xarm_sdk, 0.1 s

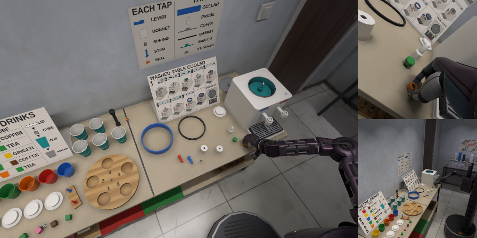R 556 7 18, 10 2 -100, 97 23 10, 6, tips 12 25 105, 14 49 106, 6 37 56, -8 33 51, -17 33 46. Base. Camera 184 473 988, 52 -11 -85, -17 -99 2
arm.set_servo_cartesian([555.7, 7.4, 18.4, 174.4, 0.2, 103.5])
arm.set_gripper_position(59)
arm.move_thumb(12.3, 25.0, 104.5)
arm.move_index(13.8, 49.5, 106.0)
arm.move_middle(5.6, 36.9, 56.4)
arm.move_ring(-8.2, 33.3, 50.9)
arm.move_little(-17.4, 32.9, 46.0)
base.move(0.0, 0.0, 0.0)

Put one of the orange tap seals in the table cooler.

arm.set_servo_cartesian([556.1, 7.4, 19.8, 174.4, 0.2, 103.5])
arm.set_gripper_position(0)
arm.move_thumb(13.5, 36.2, 101.8)
arm.move_index(15.2, 39.0, 102.6)
arm.move_middle(5.6, 36.9, 54.9)
arm.move_ring(-8.2, 33.3, 48.9)
arm.move_little(-17.4, 32.9, 44.0)
base.move(0.0, 0.1, 0.0)
